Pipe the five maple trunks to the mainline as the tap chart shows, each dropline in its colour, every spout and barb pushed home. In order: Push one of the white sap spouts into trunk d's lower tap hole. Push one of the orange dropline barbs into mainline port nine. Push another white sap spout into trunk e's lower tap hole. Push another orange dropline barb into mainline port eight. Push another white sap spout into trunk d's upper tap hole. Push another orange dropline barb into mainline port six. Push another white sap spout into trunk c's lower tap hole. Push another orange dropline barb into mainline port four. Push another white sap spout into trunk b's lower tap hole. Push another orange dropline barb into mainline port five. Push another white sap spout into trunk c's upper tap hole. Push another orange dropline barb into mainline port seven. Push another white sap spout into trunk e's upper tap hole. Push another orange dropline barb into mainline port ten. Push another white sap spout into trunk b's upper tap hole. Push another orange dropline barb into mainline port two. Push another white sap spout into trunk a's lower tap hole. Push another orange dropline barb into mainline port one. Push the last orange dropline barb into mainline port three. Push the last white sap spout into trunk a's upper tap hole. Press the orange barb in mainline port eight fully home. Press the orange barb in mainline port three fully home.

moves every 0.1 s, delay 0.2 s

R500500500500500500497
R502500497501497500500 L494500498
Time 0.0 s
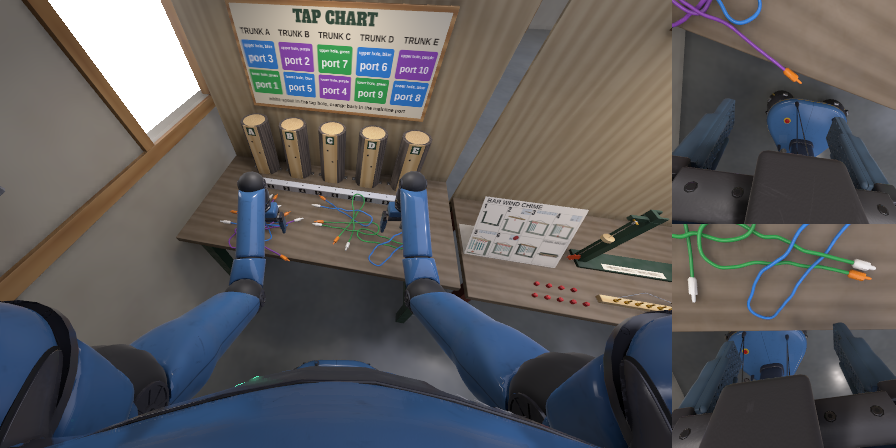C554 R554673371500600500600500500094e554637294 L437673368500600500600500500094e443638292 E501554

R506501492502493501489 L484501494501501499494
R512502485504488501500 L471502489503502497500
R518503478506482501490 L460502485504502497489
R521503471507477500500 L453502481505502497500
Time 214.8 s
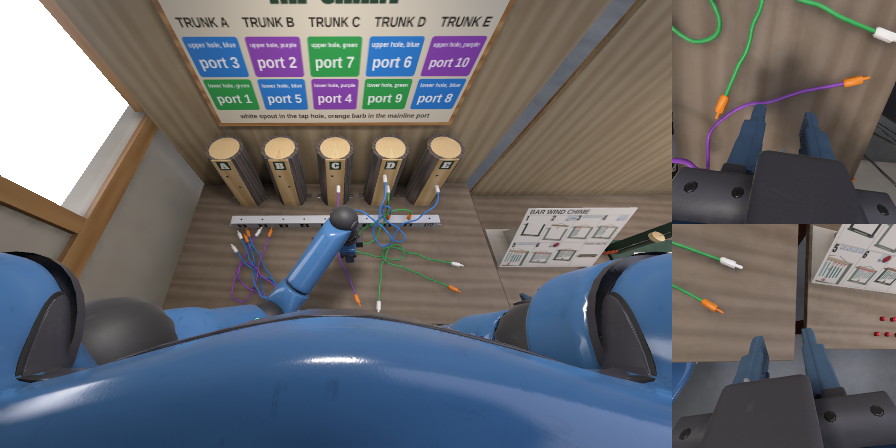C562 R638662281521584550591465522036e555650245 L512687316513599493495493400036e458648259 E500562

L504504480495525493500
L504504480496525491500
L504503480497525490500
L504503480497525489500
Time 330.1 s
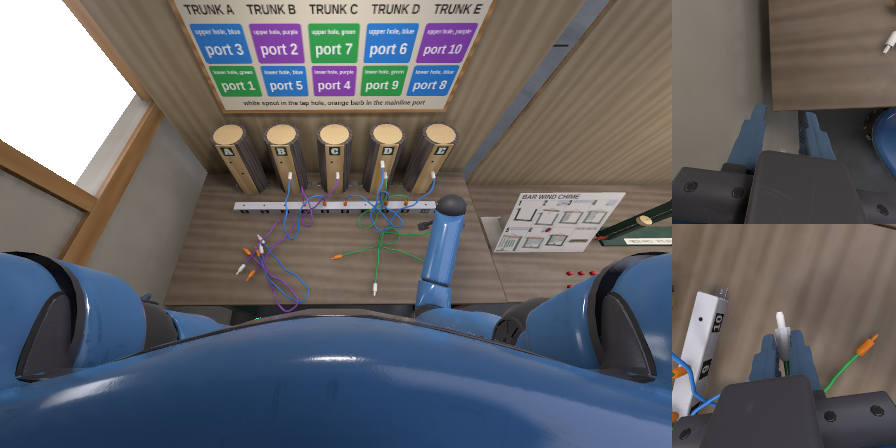C562 R601683348538589526551503414015e558649258 L362661275477584550592536482036e445650243 E500562

R470471502506478510500
R469471502507478510500
R469471502509479510500
R469471502510479509500
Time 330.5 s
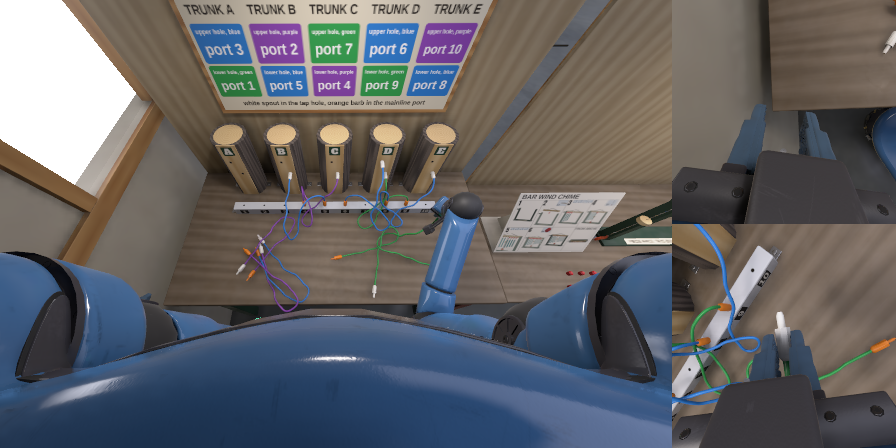C562 R589669350514589543577517438015e558650256 L362661275477584550592536482036e445650243 E500562

R470470501511479508500
R470469501513480508500
R471468501514480508500
R474466500514480507500
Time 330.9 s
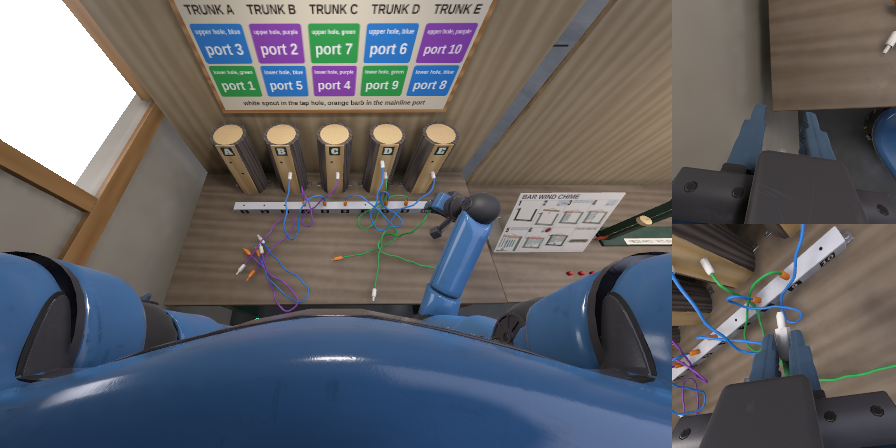C562 R575656350487582556589534470015e558650254 L362661275477584550592536482036e445650243 E500562

R477463499514481506500
R479460498515481506500
R482457497515482506500
R486454496515482505500
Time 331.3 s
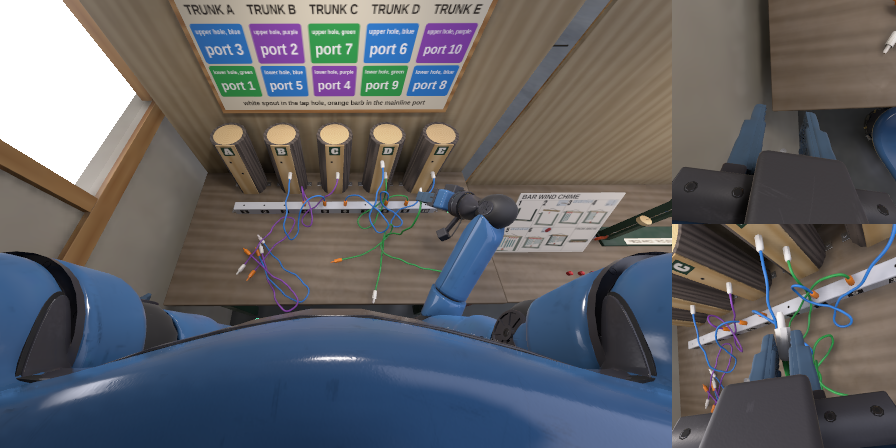C562 R563641350461567564588546505015e559650255 L362661275477584550592536482036e445650244 E500562

R490451495515483505500
R493449494515483505500
R495448494515484505500
R496447494515485506500
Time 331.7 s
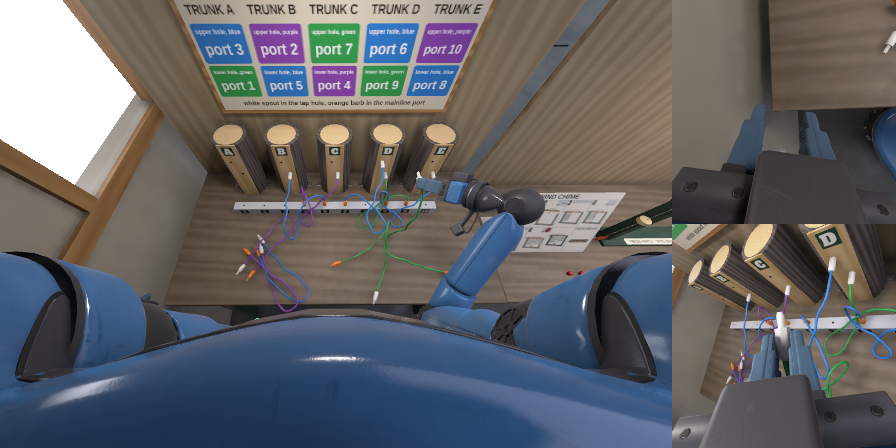C562 R557621348439548564579548539015e564649261 L362661275477584550592536482036e445650243 E500562

R497450493516487506500
R497456494515489505500
R498468496511493504500
R498479497507496503500
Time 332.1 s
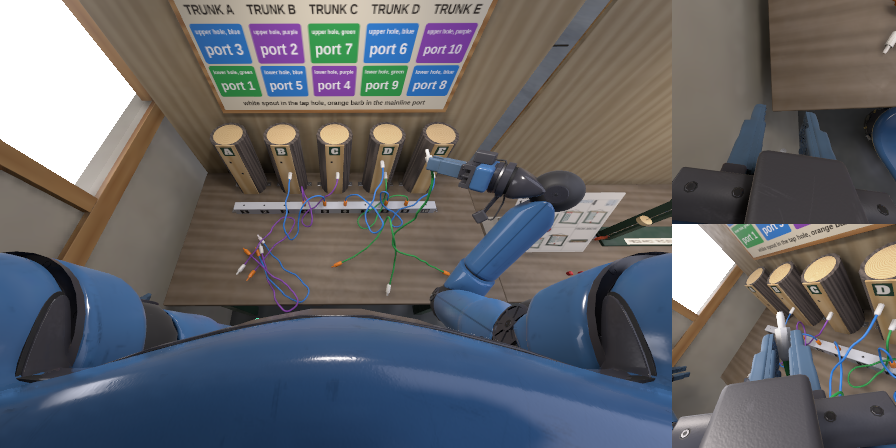C562 R555598345423528557563541566015e572645271 L362661275477584550592536482036e445650243 E500562

R499490499504498502500
R500497500
hold
hold
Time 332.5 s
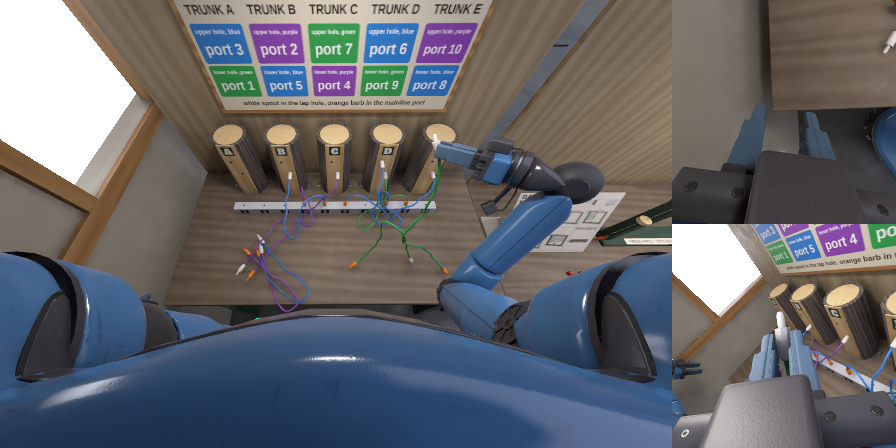C562 R554588344417518553556535575015e576643275 L362661275477584550592536482036e445650243 E500562

hold
hold
hold
hold
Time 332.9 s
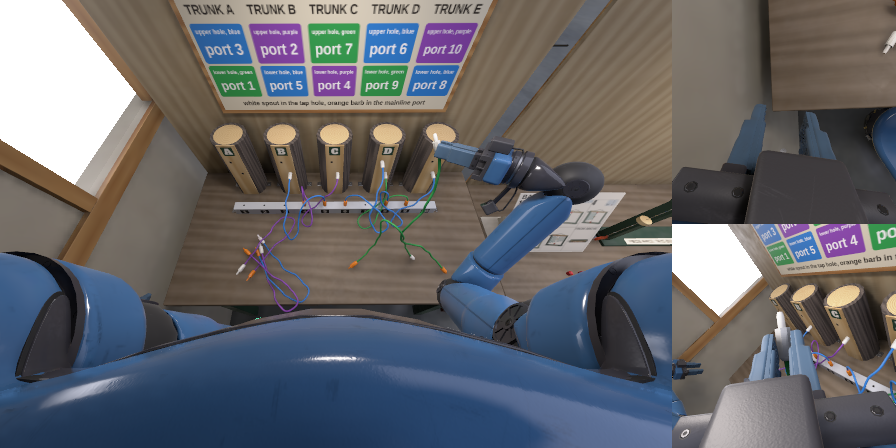C562 R554588344417517553556535575015e576643275 L362661275477584550592536482036e445650243 E500562

hold
hold
hold
hold
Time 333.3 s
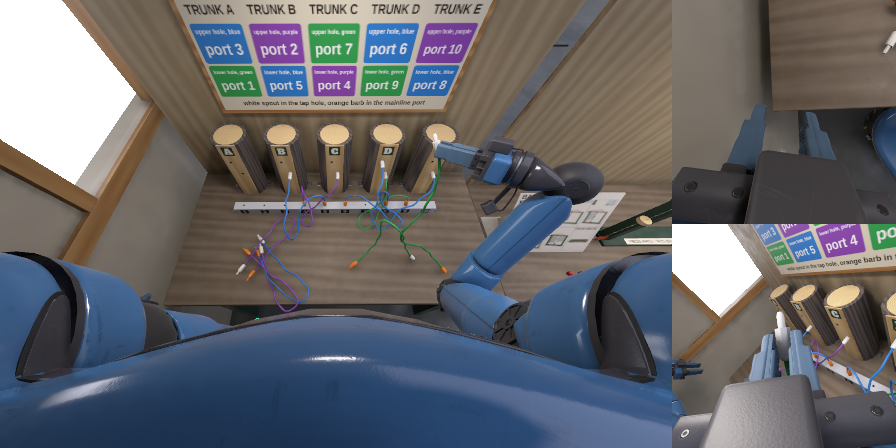C562 R554588344417517553556535575015e576643275 L362661275477584550592536482036e445650243 E500562

hold
hold
hold
hold
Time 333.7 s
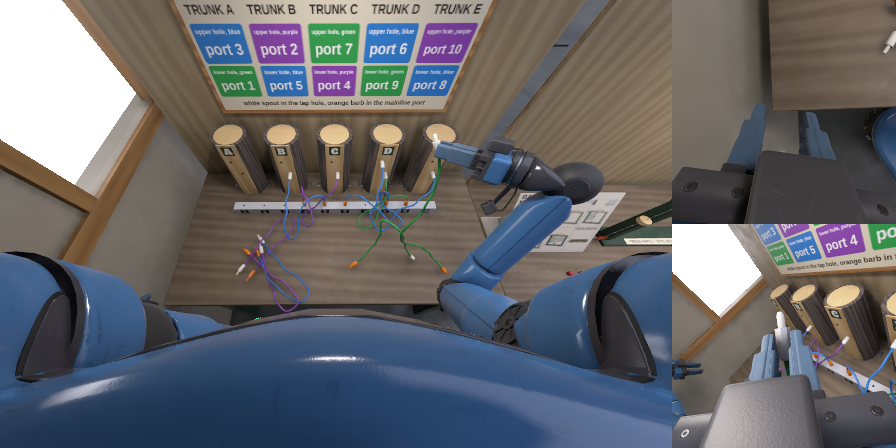C562 R554588344417517553556535575015e576643275 L362661275477584550592536482036e445650243 E500562

hold
hold
hold
hold
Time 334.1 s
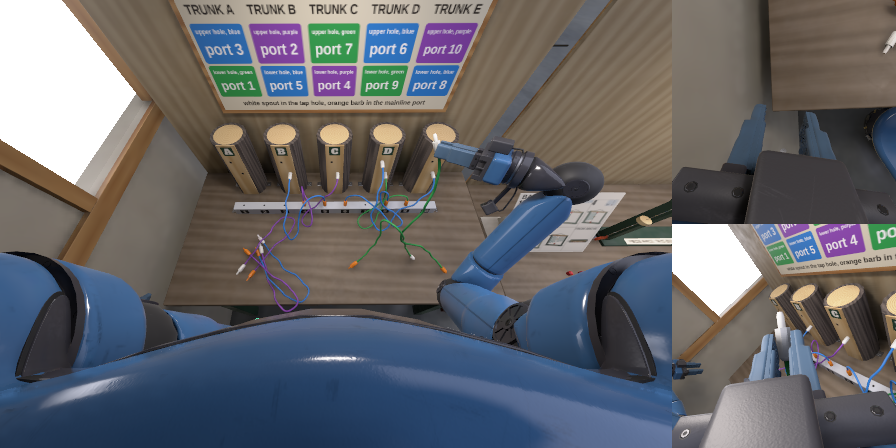C562 R554588344417517553556535575015e576643275 L362661275477584550592536482036e445650243 E500562

R500503499501499500500
R500503499502499500500
R500483499502499500500
R500465499502499499500
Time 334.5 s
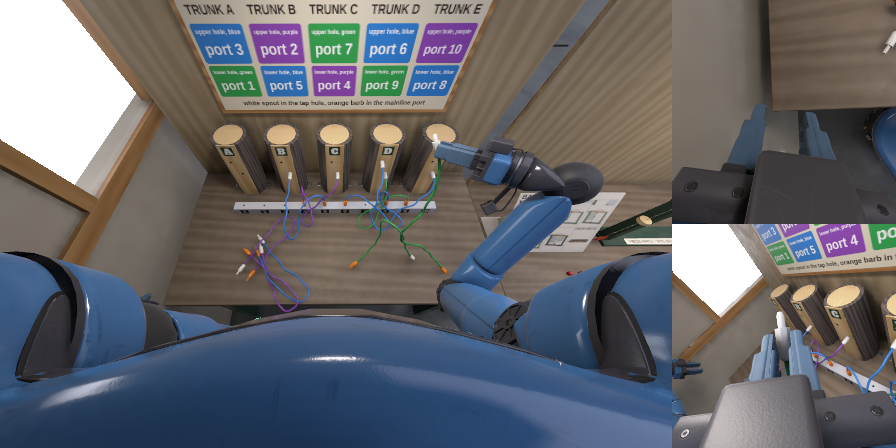C562 R554589344417517553555534576015e575643274 L362661275477584550592536482036e445650243 E500562

R500484499502500499500
R499508500503499500500
R499493499
R499469498502499500500
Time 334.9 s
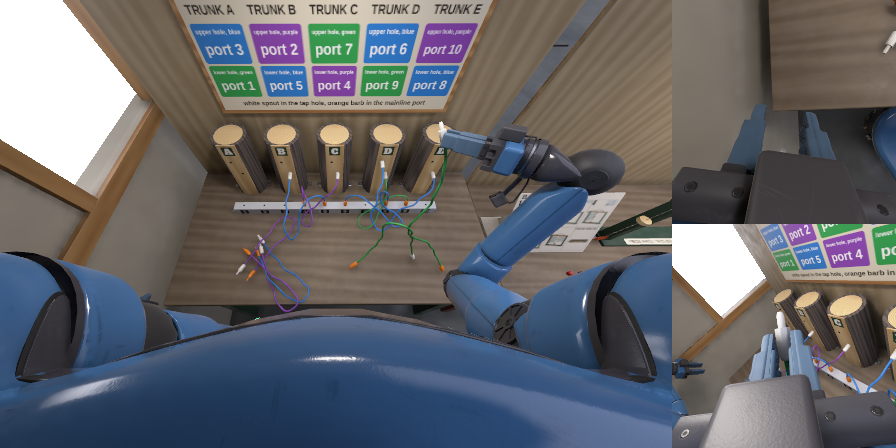C562 R554581343417516553555531577015e579640279 L362661275477584550592536482036e445650243 E500562

R500484499503500499500
R501508500503500500500
R500493499502499501500
R500470499502499500500
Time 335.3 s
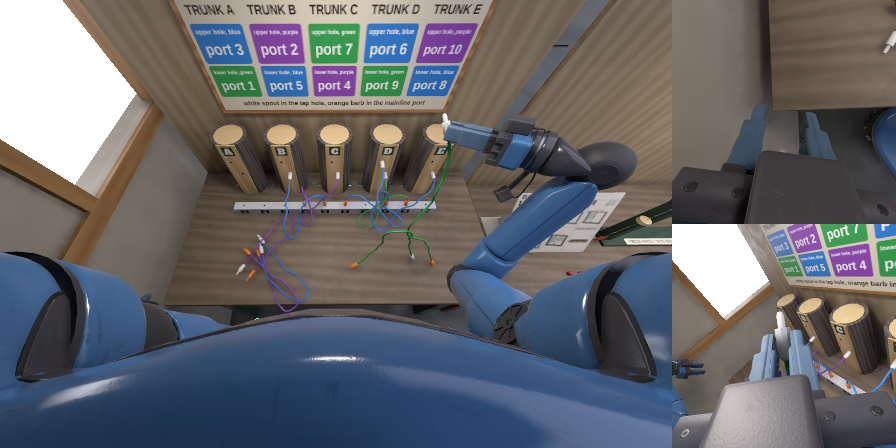C562 R554576343416515552554528579015e581638282 L362661275477584550592536482036e445650244 E500562

R500485499503499499500
R500508499
R499493499502499500500
R499470499503499499500
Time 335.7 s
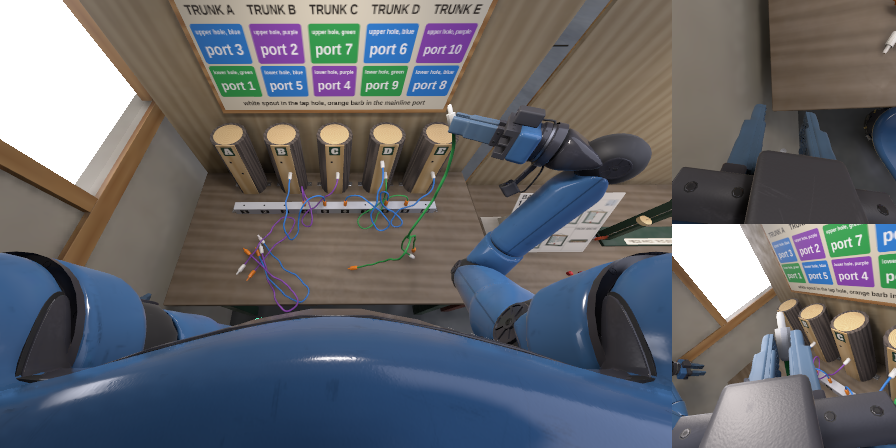C562 R554571343415513552553525581015e583636285 L362661275477584550592536482036e445650243 E500562

R500484499
R500507499502500500500
R500493499503499501500
R500470499503499500500
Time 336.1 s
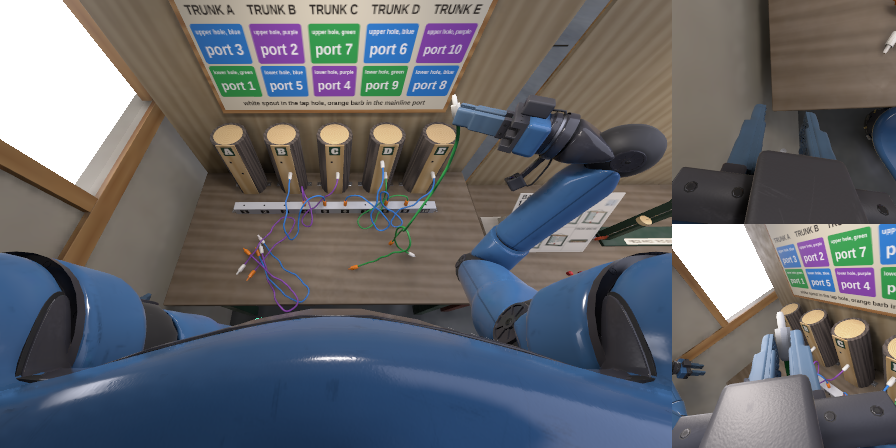C562 R554566342415512551553522582015e586633288 L362661275477584550592536482036e445650243 E500562

R500485499502499499500
R500508499502500500500
R500493499503500501500
R500469499503499500500
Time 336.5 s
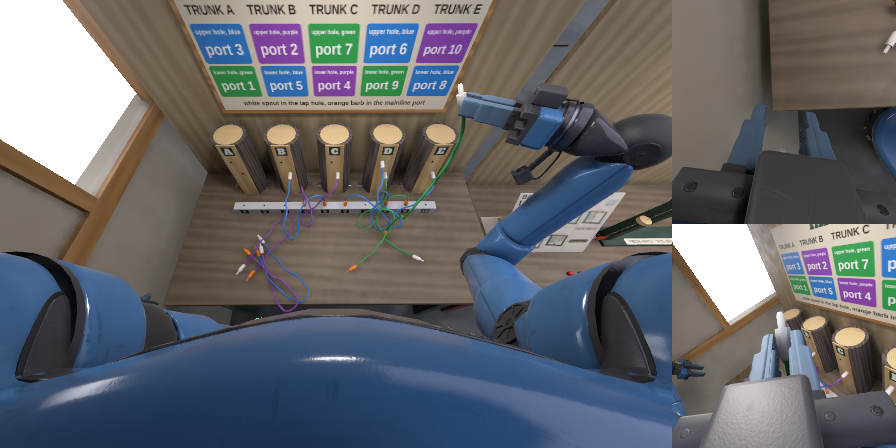C562 R554562342414510551552518584015e588631291 L362661275477584550592536482036e445650243 E500562

R500484499502499499500
R499508499502499500500
R499493499503500500500
R500470499503500500500
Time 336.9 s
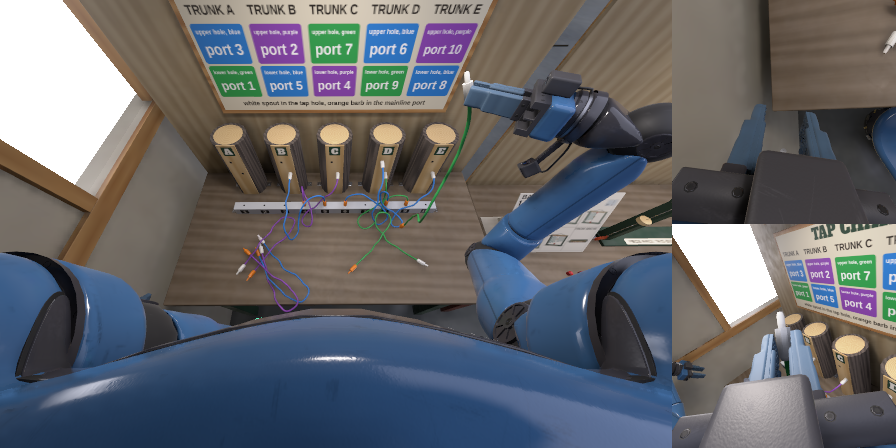C562 R554557342414508550551515585015e590628293 L362661275477584550592536482036e445650243 E500562

R500485499502499499500
R500507499502499500500
R500493499503500500500
R500470499503500500500
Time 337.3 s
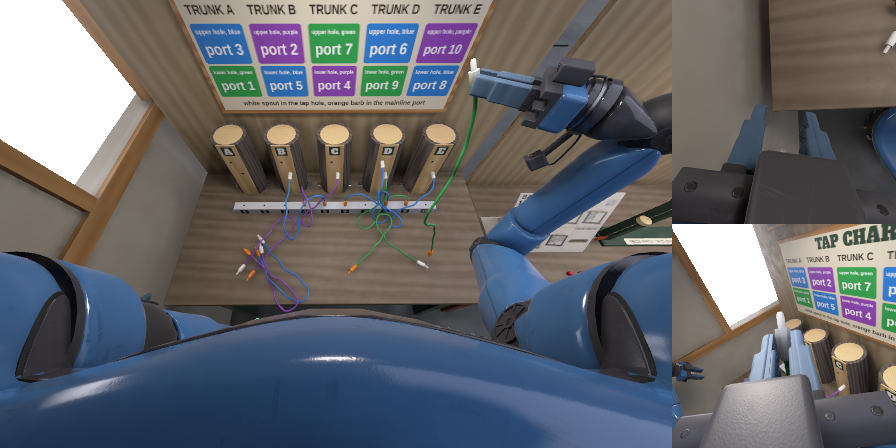C562 R554552341414507550550512586015e592625296 L362661275477584550592536482036e445650243 E500562

R500484499503499500500
R499507499503499500500
R499493499
R500470498502500500500
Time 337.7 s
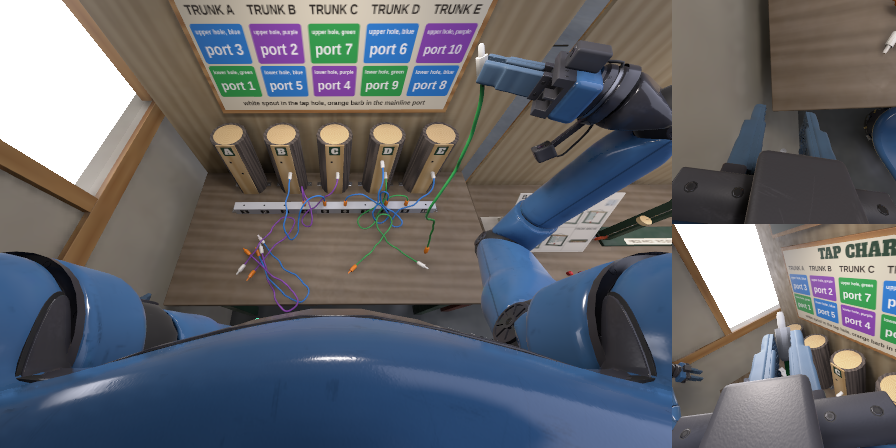C562 R554547341413504549550508587015e594622298 L362661275477584550592536482036e445650243 E500562

R500485499503500499500
R500508499503499500500
R500492499502499501500
R500468499502500500500
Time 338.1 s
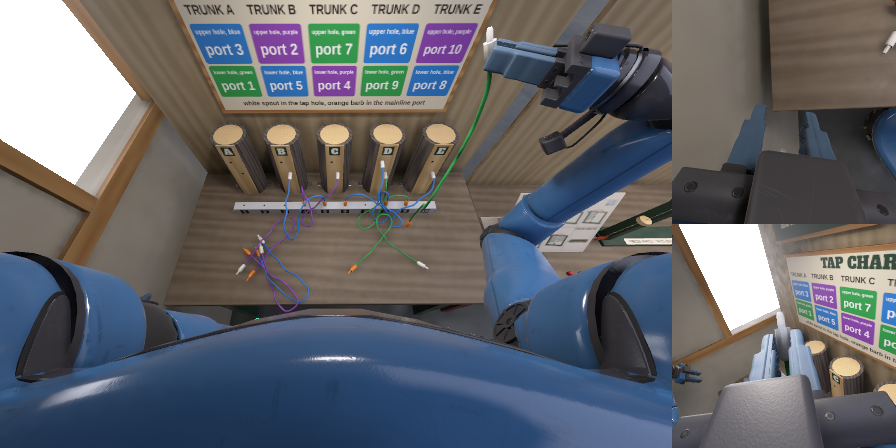C562 R554542341413503549549504587015e596619300 L362661275477584550592536482036e445650243 E500562

R500476499503500499500
R500497499
hold
R500501499501500500500
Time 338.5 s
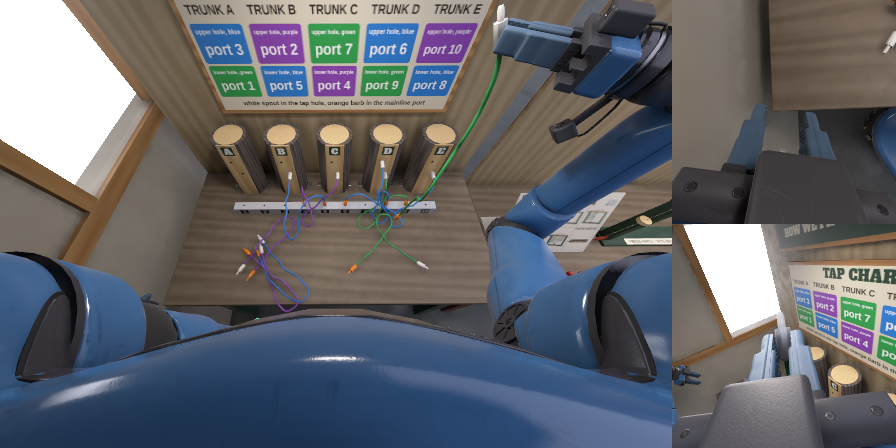C562 R554535340413501548548501587015e599614303 L362661275477584550592536482036e445650243 E500562

R500500500
hold
hold
hold
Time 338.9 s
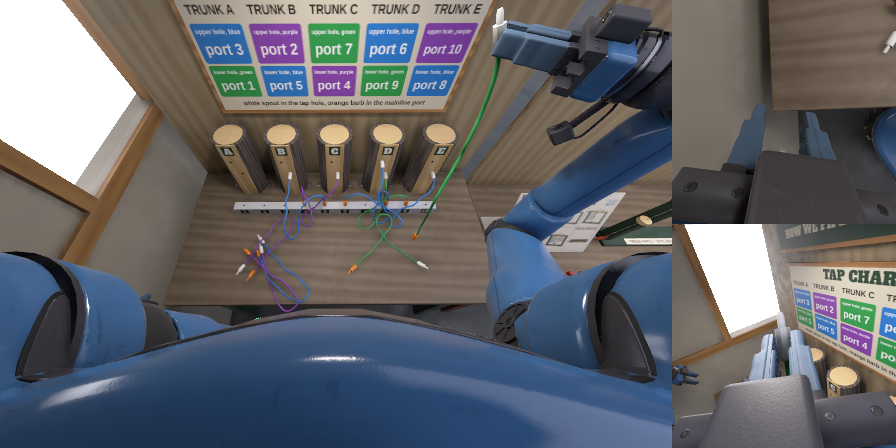C562 R554536340412500548548500588015e598615303 L362661275477584550592536482036e445650243 E500562

hold
hold
hold
hold
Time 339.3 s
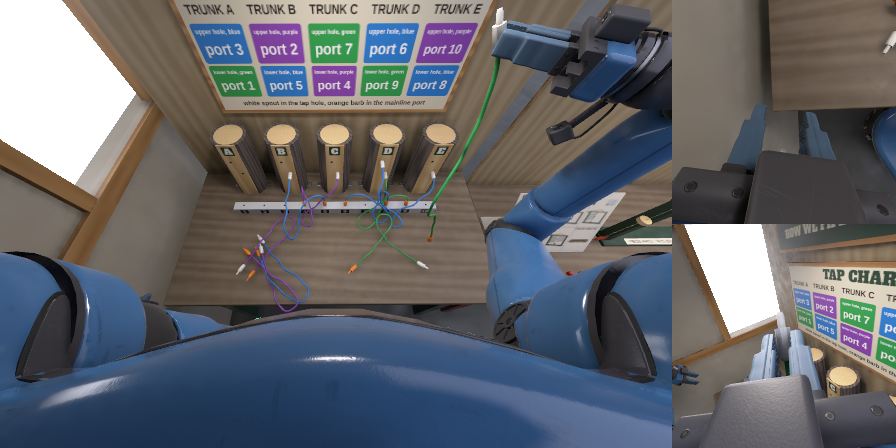C562 R554536340412500548548500588015e598615302 L362661275477584550592536482036e445650243 E500562

hold
hold
hold
hold
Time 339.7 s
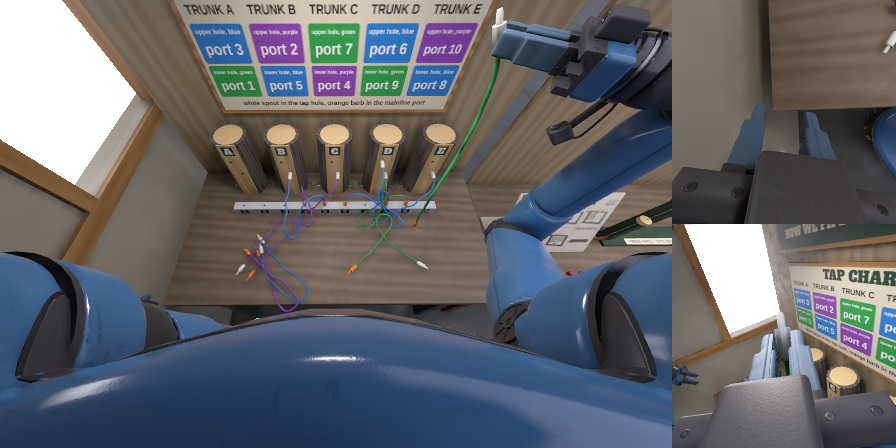C562 R554536340412500548548500588015e598615303 L362661275477584550592536482036e445650243 E500562

hold
hold
hold
hold
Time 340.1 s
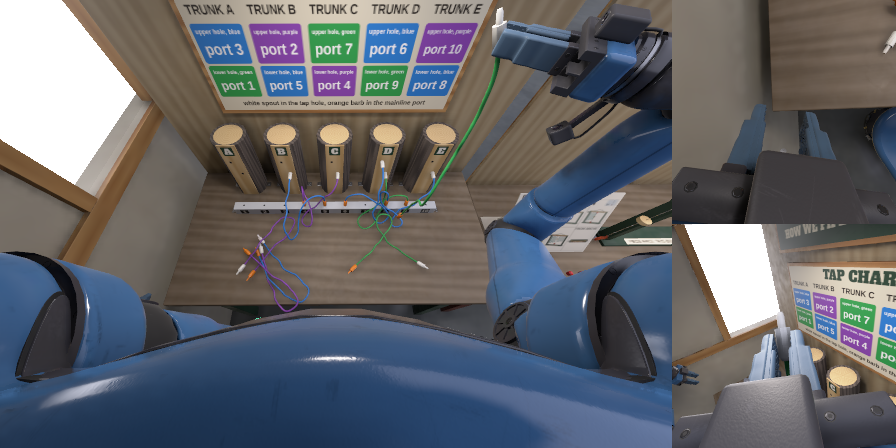C562 R554536340412500548548500588015e598615303 L362661275477584550592536482036e445650243 E500562

hold
hold
hold
hold
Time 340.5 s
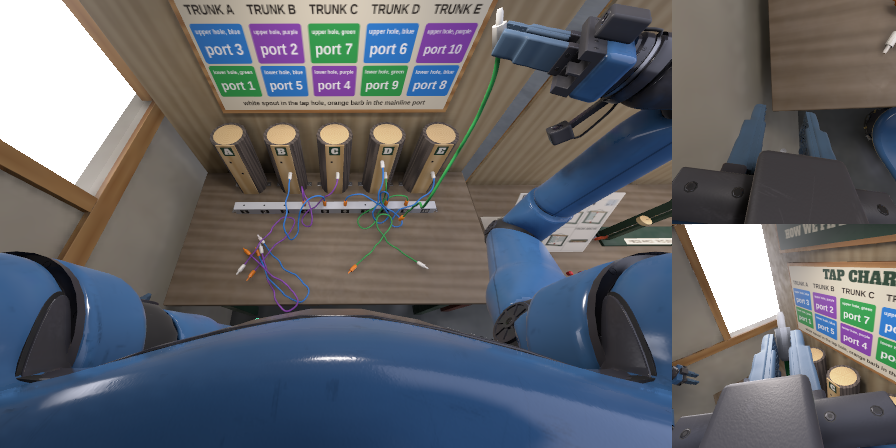C562 R554536340412500548548500588015e598615303 L362661275477584550592536482036e445650243 E500562

hold
hold
hold
hold
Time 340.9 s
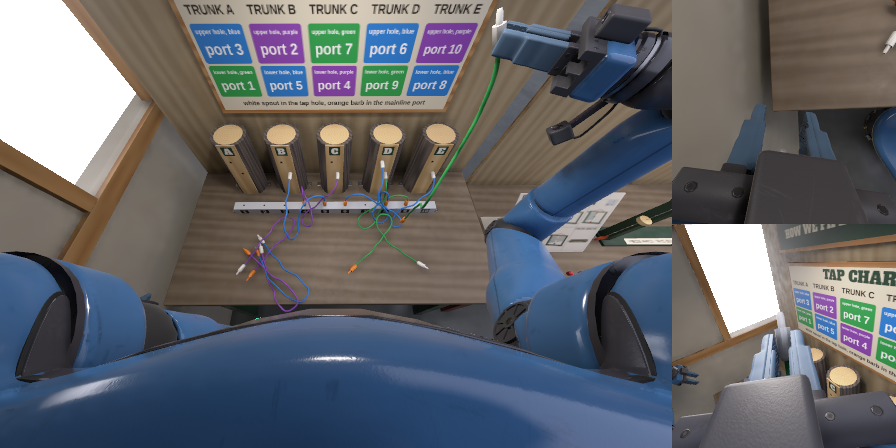C562 R554536340412500548548500588015e598615303 L362661275477584550592536482036e445650243 E500562

hold
hold
hold
hold
